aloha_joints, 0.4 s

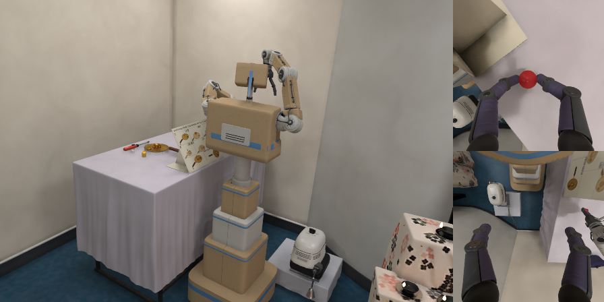R joints 160 -18 -131 49 16 105 157, 283 35 1421, 0 0 -100, 0 100 0, 126, tips 0 -74 146, 0 74 147. L joints 114 37 -140 89 -76 25 9, 343 438 1011, -29 17 -94, 53 85 -1, 26, tips 0 21 145, 0 -22 146. Torso joints 600. Base. Camera -1725 -909 1765, 81 49 -33, 53 -84 6
[1.998, 0.646, -2.445, 1.547, -1.332, 0.432, 0.154, 0.20, 0.000, 0.021, 0.145, 0.000, -0.022, 0.146, 2.799, -0.309, -2.284, 0.860, 0.281, 1.835, 2.738, 1.00, 0.000, -0.074, 0.146, 0.000, 0.074, 0.147, 0.600, 0.000, 0.000, 0.000]

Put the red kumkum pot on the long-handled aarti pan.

[2.009, 0.803, -2.579, 1.341, -1.334, 0.426, -0.106, 0.09, 0.000, 0.010, 0.142, 0.000, -0.006, 0.141, 2.801, -0.306, -2.285, 0.864, 0.282, 1.834, 2.738, 1.00, 0.000, -0.074, 0.146, 0.000, 0.074, 0.147, 0.600, 0.000, 0.000, 0.000]
